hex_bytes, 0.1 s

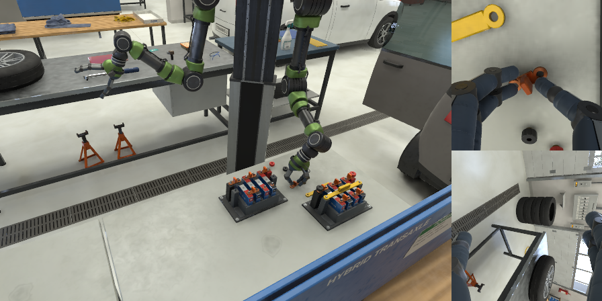R -578 522 1177, -84 47 -28, -45 -88 -15, 126, tips 0 -75 146, 12 74 147, -12 74 147. L 346 883 957, 5 100 4, -99 6 -11, 19, tips 0 18 145, 12 -18 146, -12 -17 147. Base. Camera 911, 2 60 80, 100 -3 0

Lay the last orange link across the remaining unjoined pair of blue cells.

800800800800800800000800800800800800800800800800800800800800800800ED3800800800800800800800800800800800800
